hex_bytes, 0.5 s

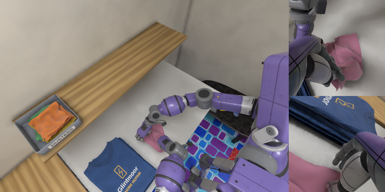R 5 1004 339, 4 100 -2, -73 2 -68, 34, tips 15 22 124, 21 71 126, 4 71 125, -13 72 122. L 133 929 257, 12 99 -7, 55 -12 -83, 0, tips 12 -54 121, 21 -42 122, 0 -56 128, -13 -47 121. Base. Camera 1826, 0 83 56, 100 0 0

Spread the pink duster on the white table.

80E80F8E981B7FB7B4A68800800800800800800800800800800800800800800800800800800FFF800800800800800800800800800800800800800800800
